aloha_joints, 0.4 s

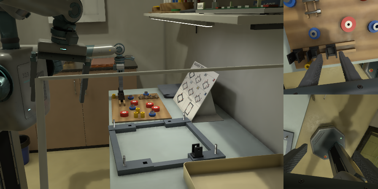R joints 158 42 -132 130 -35 80 -60, 334 -224 356, -21 0 -98, -85 -50 18, 128. L joints 98 109 -96 96 -92 92 3, 283 763 110, 0 0 -100, 28 -96 0, 45. Torso joints 663. Base. Camera 710 -953 594, -16 94 -29, 99 16 -3
[1.715, 1.907, -1.673, 1.680, -1.614, 1.611, 0.055, 0.35, 2.763, 0.734, -2.298, 2.271, -0.616, 1.388, -1.042, 1.00, 0.663, 0.000, 0.000, 0.000]

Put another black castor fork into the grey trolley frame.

[1.709, 1.909, -1.692, 1.684, -1.615, 1.586, 0.059, 0.35, 2.763, 0.734, -2.298, 2.271, -0.616, 1.388, -1.042, 1.00, 0.663, 0.000, 0.000, 0.000]
